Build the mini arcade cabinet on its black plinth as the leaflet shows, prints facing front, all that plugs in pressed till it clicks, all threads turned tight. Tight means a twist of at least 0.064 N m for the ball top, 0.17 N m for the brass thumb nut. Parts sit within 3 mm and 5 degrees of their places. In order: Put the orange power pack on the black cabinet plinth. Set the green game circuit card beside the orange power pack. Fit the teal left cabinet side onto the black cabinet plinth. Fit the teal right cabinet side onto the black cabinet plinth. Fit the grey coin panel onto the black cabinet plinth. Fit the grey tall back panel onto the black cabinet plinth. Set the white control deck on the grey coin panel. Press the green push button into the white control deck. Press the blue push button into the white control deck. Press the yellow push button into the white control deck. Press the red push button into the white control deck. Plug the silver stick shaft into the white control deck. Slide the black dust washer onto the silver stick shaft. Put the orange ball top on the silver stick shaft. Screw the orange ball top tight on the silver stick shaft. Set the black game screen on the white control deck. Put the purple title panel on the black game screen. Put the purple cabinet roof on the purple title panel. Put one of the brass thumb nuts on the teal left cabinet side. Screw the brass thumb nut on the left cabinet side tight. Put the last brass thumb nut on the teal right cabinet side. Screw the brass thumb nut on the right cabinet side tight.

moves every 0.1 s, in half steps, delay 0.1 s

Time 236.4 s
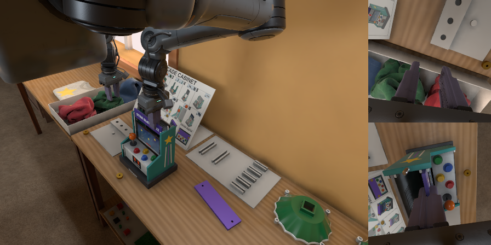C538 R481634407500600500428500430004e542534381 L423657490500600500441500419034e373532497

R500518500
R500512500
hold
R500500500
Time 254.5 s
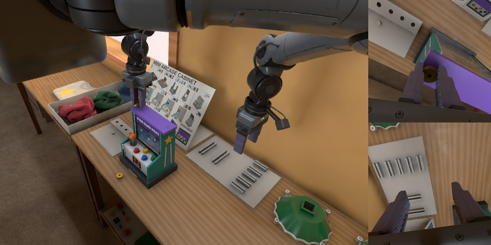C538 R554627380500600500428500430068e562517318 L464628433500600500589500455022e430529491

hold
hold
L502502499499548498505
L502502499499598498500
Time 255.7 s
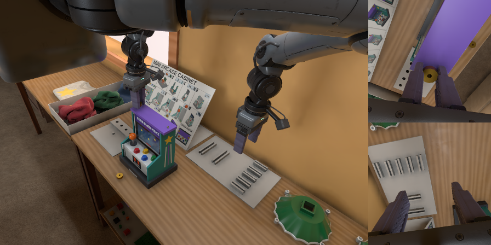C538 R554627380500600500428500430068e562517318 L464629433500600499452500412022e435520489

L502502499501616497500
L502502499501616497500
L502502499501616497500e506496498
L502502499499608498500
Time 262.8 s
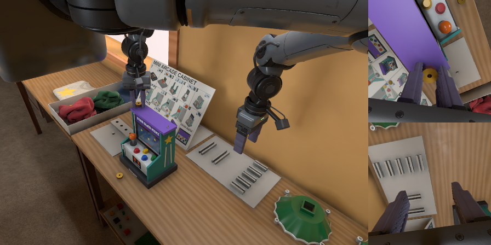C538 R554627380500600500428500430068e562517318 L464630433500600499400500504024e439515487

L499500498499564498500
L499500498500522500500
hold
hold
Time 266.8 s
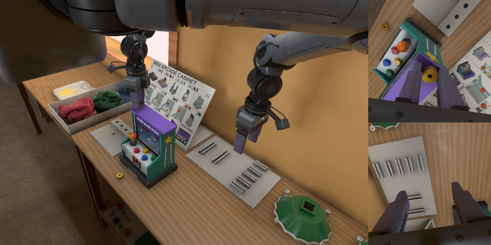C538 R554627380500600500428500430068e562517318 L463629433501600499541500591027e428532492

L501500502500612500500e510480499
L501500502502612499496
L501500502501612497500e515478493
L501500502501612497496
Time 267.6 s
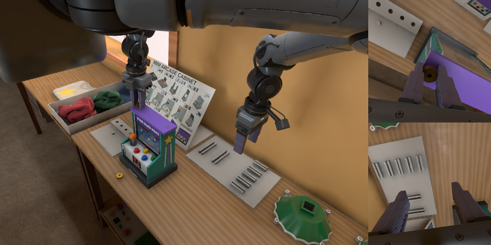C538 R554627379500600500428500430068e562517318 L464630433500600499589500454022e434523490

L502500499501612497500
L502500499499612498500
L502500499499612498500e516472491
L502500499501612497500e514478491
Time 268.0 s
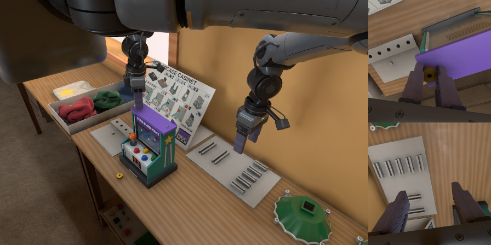C538 R554627380500600500428500430068e562517318 L464630433500600499512499401022e437518488

L502500499501612497500e500498500
L502502499499612498500
L502502499499612498500e499502503
L502502499501612497500e501504502
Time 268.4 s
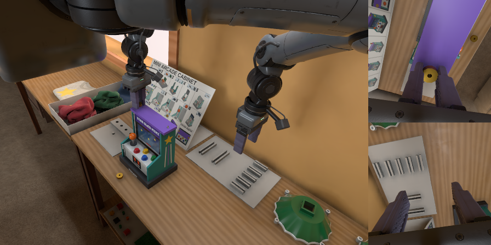C538 R554627380500600500428500430068e562517318 L464630433500600499432500426022e439515487

L502502499501612497500e504498499
L502502499500612500500e499506503
L500502500500612500500
L500502500501604497500
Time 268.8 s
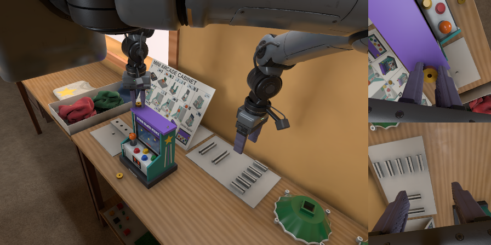C538 R554627380500600500428500430068e562517318 L464630433500600499400500503022e439516487

L500502500501566497500
hold
L502500499500504500500
hold
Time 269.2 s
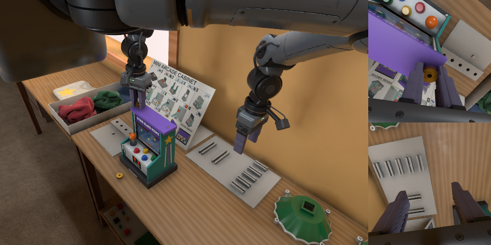C538 R554627380500600500428500430068e562517318 L464630433501600500409501542022e440513486

hold
L500500500500492500510
L500500500500478500509
L502500499500442500500
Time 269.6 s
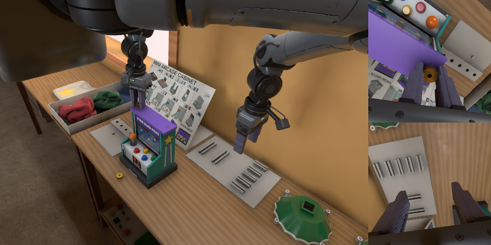C538 R554627380500600500428500430068e562517318 L464630433501600500408501538022e440514486

L502500499498406501500
L502500499498390501500
L500502500500388500500
L500502500500388500500
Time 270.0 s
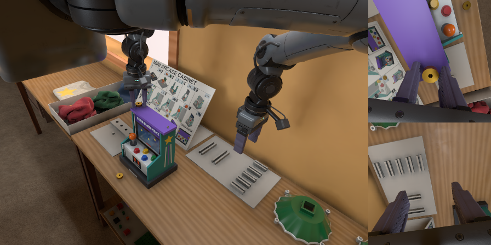C538 R554627380500600500428500430068e562517318 L464630433501600499402500479031e437518489

L500500500500388500500e489520505
L498500501501388502500
L500500500498388501500
L500500500498388501500
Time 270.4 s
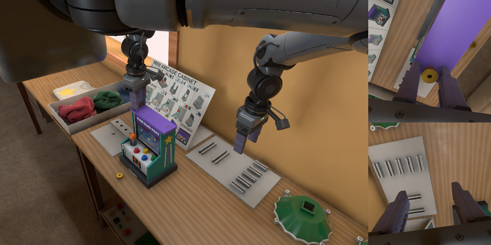C538 R554627379500600500428500430068e562517318 L464630433500600500462500407031e434523490

L498500501501388502500e491516505
L500500500500388500500
L500500500500388500500
L498500501501388502500
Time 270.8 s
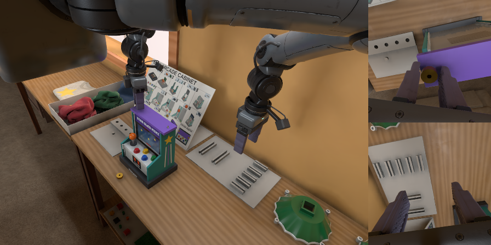C538 R554627380500600500428500430068e562517318 L464630433501600499536499407031e431528491

L500500500500388500500e492516500
L501500502500386500500
L500500500498386501500e498500501
L500500500498388501500e504492499
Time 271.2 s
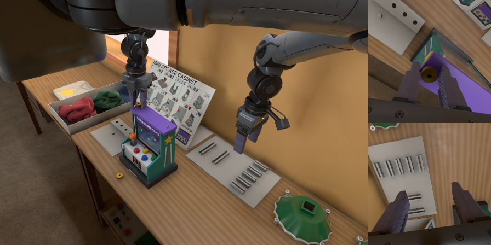C538 R554627380500600500428500430068e562517318 L464630433500600499598499479031e428533491

L500498500500388500500
L497500499499388503500e494512500
L497500499499388503500e506492498
L500500500500388500500
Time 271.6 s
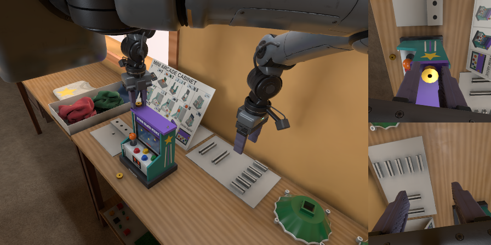C538 R554627379500600500428500430068e562517318 L463630433500600499586500551031e428533492

L502500499500388500500e494510502
L500500500498388501500e504492499
L500500500498396501500e506488498
L500500500500436500500
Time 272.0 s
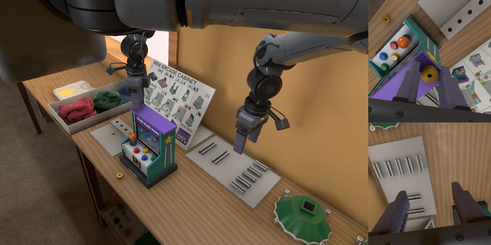C538 R554627380500600500428500430068e562517318 L464630433501600499507501600031e428532492

L497500499500478500500
hold
hold
L500500500500506500496
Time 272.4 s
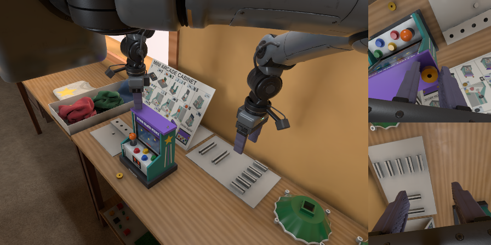C538 R554627380500600500428500430068e562517318 L463630433501600499487501599031e428532492

L500500500500520500500
L500500500500558500496
L501500502500594500500
L501500502502608499496e514478498
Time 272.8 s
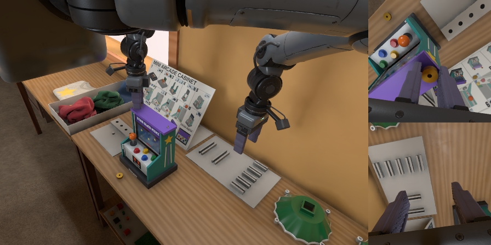C538 R554627380500600500428500430068e562517318 L463630433501600499519501598027e428531492

L502500499502612499500
L502500499500614500496
L500500500500612500500e513476496
L501500502500612500496
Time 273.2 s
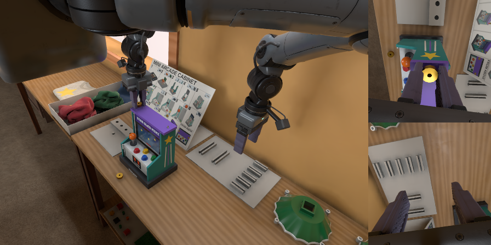C538 R554627379500600500428500430068e562517318 L464630433500600499587500549024e431527491

L501500502501612497500
L501500502501612497500e516476491
L503500501502612499500
L503500501500612500496
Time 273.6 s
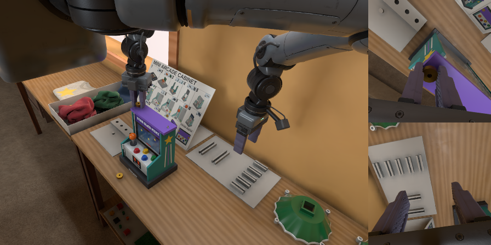C538 R554627379500600500428500430068e562517318 L464630433500600499594500465023e435521490

L503500501500612500500e517474493
L503500501501614497505
L502500499501614497500
L502500499501612497500e504498499
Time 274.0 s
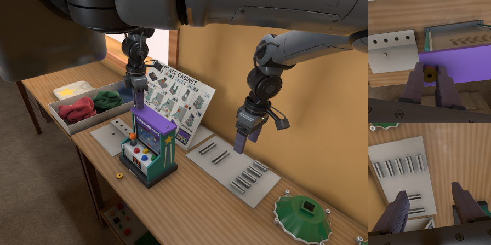C538 R554627380500600500428500430068e562517318 L464630433500600499534499406022e438516488

L502500499499612498500
L502500499499612498500e497502503
L502500499501612497500e499504503
L502500499499612498500e497502503
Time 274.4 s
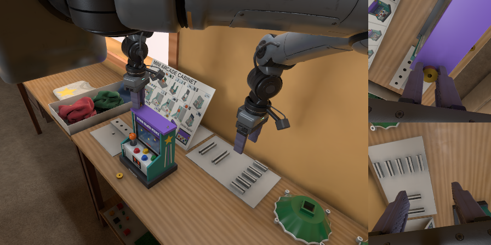C538 R554627380500600500428500430068e562517318 L464630433500600500450500413022e439515487

L502500499500612500500e499504503
L502500499501614497500
L502502499499614498500e499502503
Re501504497 L500502500502612499500e496504501
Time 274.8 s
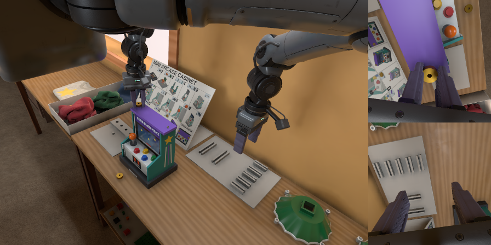C538 R554627380500600500428500430068e562517318 L464630433500600499402500483022e439515487

L500502500501604497500
L500502500499564498500
L500500500500522500500
hold
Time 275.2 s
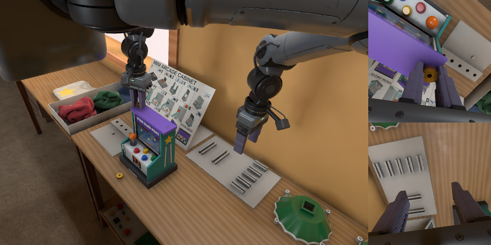C538 R554627380500600500428500430068e562517318 L464630433501600499409501542022e439514487

hold
L500500500500492500510
L500500500500480500509
L500500500500442500500
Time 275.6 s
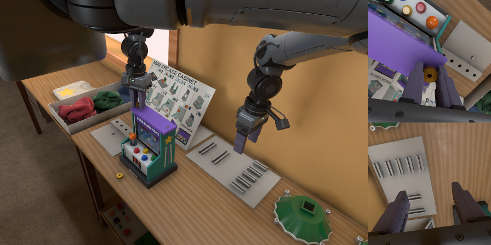C538 R554627380500600500428500430068e562518318 L464630433501600499408501538022e439514487

L502500499500406500500
L502500499500390500500
L500500500498388501500e485522507
Re501498502 L498500501498388501500
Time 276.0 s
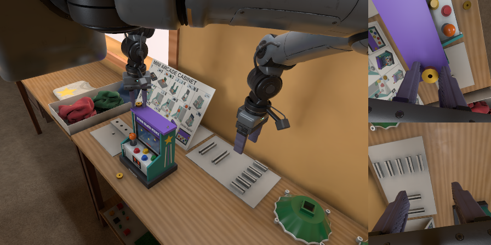C538 R554627380500600500428500430068e562517318 L464630433501600500402501479031e436519489

L500500500501388502500
L503500501501388502500
L500502500500386500500
L498500501500386500500
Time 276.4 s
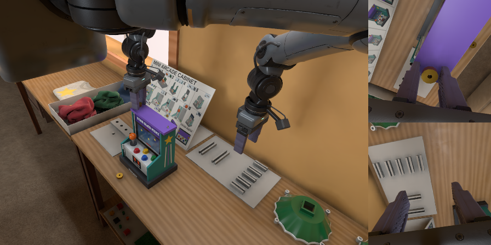C538 R554627380500600500428500430068e562517318 L464630433500600499462500407031e434524490

L500500500500388500500e490518503
L501500502500388500500
L500500500498388501500
L498500501498388501500
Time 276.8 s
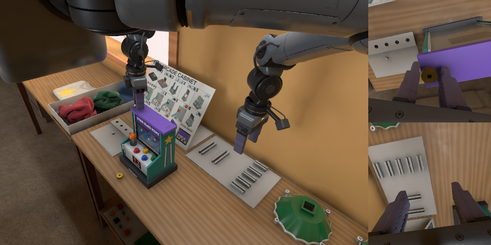C538 R554627380500600500428500430068e562517318 L464630433501600499547499412031e431529491

L500500500501388502500
L500500500501388502500e496514499
L500500500500388500500e504494499
L500500500500386500500e504490501
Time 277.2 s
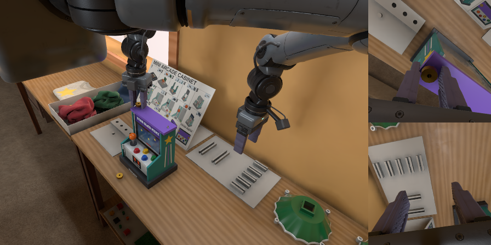C538 R554627379500600500428500430068e562517318 L464630433500600499598500478031e428533491

L500500500498386501500
L500500500498388501500e500496500
L498500501501388502500e506492500
L500498500501388502500
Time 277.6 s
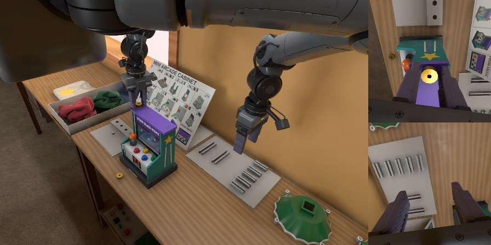C538 R554627380500600500428500430068e562517318 L463630433501600499585500552031e428532492

L499500498498388501500e496508499
L500500500498388501500e504490499
L500500500500394500500
L499500498500434500500
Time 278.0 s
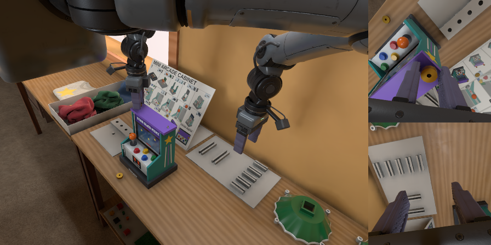C538 R554627380500600500428500430068e562517318 L464630433501600499506501600031e428532492

hold
hold
hold
L500500500500506500496
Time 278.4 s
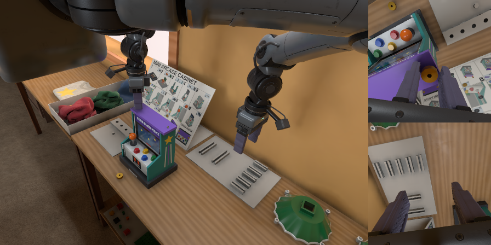C538 R554627380500600500428500430068e562517318 L463630433501600499487501599031e427533492

L500500500500520500500e504490501
L501500502500558500496
L501500502500594500500
L500500500500608500496e514476498
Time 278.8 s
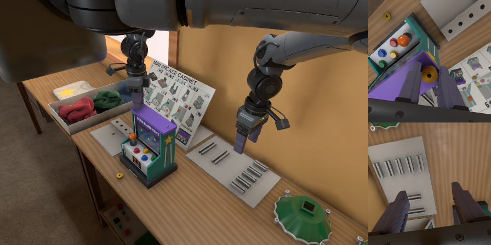C538 R554627380500600500428500430068e562517318 L464630433500600499519501598027e428532492

L500500500502612499500
L503500501501612497496
L500500500500612500500
L501500502500614500496e515474495
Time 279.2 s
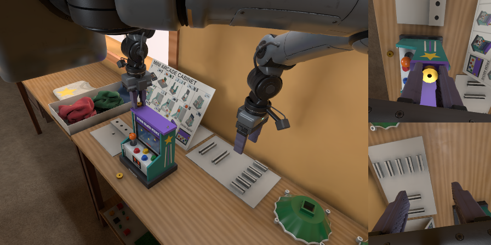C538 R554627379500600500428500430068e562517318 L464630433500600499587500550024e431527491

L501500502500614500500
L501500502501612497496
L501500502501612497505e515474493
L503500501501612497500
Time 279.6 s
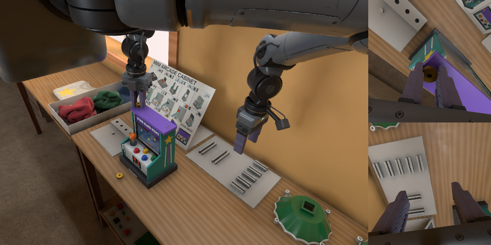C538 R554627379500600500428500430068e562517318 L464630433500600499594500466023e434522490

L503500501501612497500
L502500499501612497500
L502500499501612497500
L502500499501612497500e506492498
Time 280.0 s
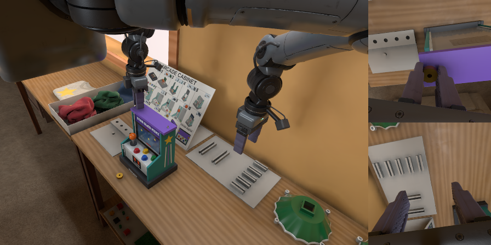C538 R554627380500600500428500430068e562517318 L464630433500600499535499406022e438517488

L502500499500614500500
L502500499500614500500e504498499
L500500500501612497500e497504503
L500500500499612498500
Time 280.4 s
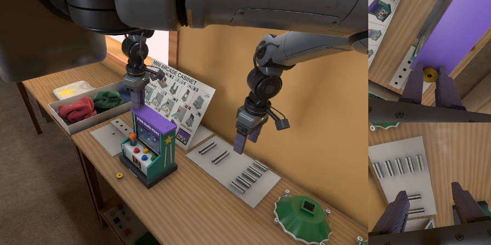C538 R554627380500600500428500430068e562517318 L464630433500600500460500408022e439515487

L502500499500612500500e499504503
L500500500502612499500
L500500500499612498500
L500500500499614498500
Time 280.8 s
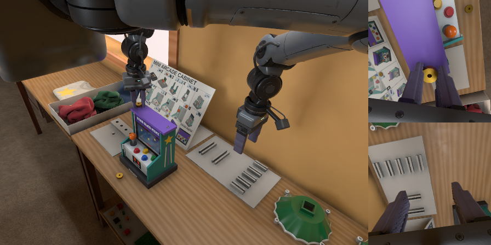C538 R554627380500600500428500430068e562517318 L464630433500600499402500481022e439515487

L500500500501606497500e495506504
L500500500502564499500
L500500500500520500500
hold
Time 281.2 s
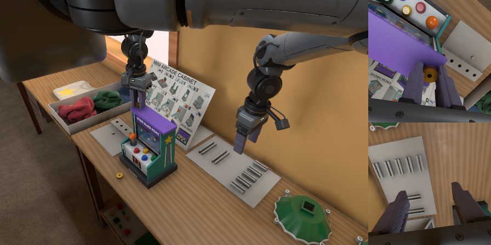C538 R554627380500600500428500430068e562517318 L464630433500600499409501541022e439515487

L500500500500500500500
L500500500500500500510
L500500500500494500509
L500500500500480500500
L500500500500442500500
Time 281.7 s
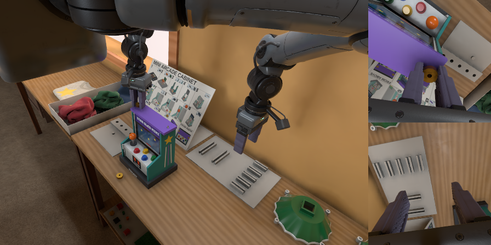C538 R554627380500600500428500430068e562517318 L464630433500600499408501540022e439515487

L500500500500406500500
L502500499500392500500
L502500499500388500500
L501500502498388501500
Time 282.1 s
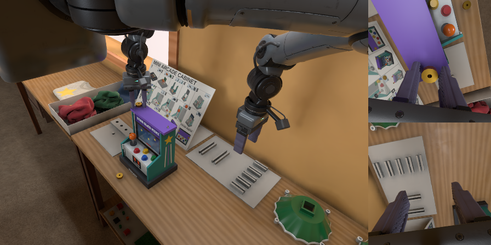C538 R554627380500600500428500430068e562517318 L464630433501600500405501469031e436519489

L499500503498388501500e483520507
L500500500500388500500
L500500500500388500500
L500500500500388500500
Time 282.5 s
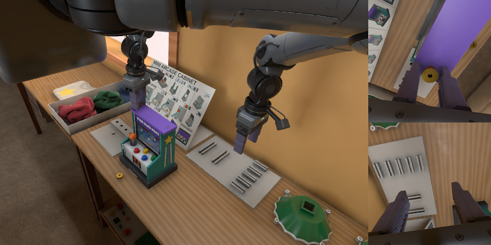C538 R554627379500600500428500430068e562517318 L464630433501600499462500407031e433524490

L500500500501388502500e492518502
L500500500499386503500
L501500502500386500500
L498500501500388500500e490518501
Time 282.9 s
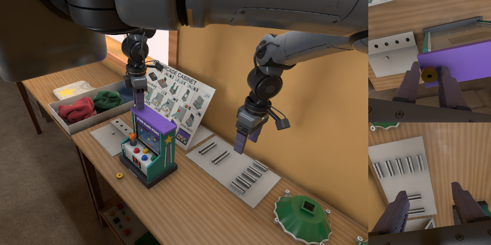C538 R554627380500600500428500430068e562517318 L464630434500600499547499412031e430529491

L500500500500388500500
L500500500498388501500e492512500
L500500500498388501500e502494499
L500500500501388502500
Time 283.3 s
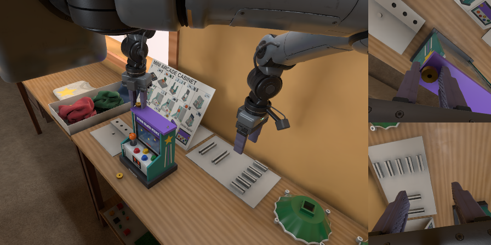C538 R554627379500600500428500430068e562517318 L464630433501600499595499468031e428533492

L500500500501388502500e498508501
L497500499498388501500e504490499
L500500500500388500500
L502500499500388500500e497508499
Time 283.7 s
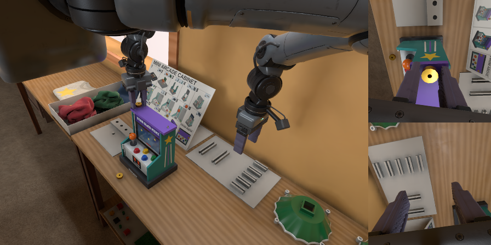C538 R554627379500600500428500430068e562517318 L463630433500600499586500552031e428532492

L499500498498388501500e498500501
L498498501498388501500e502492499
L500500500498396501500
L499500498500436500500
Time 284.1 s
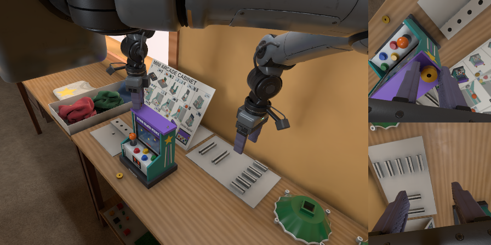C538 R554627380500600500428500430068e562517318 L464630433501600499506501600031e428532492

L500500500501478502500
hold
L500500500
L500500500500502500493
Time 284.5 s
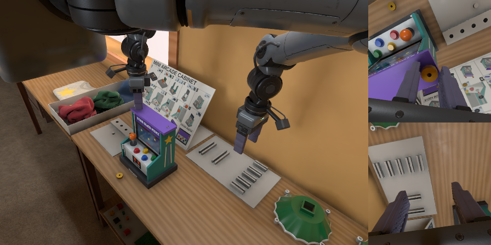C538 R554627380500600500428500430068e562517318 L464630433500600499487501599031e428533491

L500500500500508500500
L500500500500520500500
L500500500499556498500e504486501
L500500500499594498500
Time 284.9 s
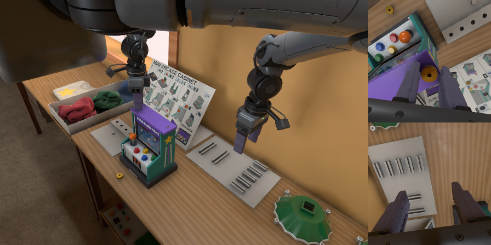C538 R554627380500600500428500430068e562517318 L464630433500600499501501600030e428533491

L500500500502608499493
L498500501502612499500e515478495
L499500503500612500500
L501500502502612499500
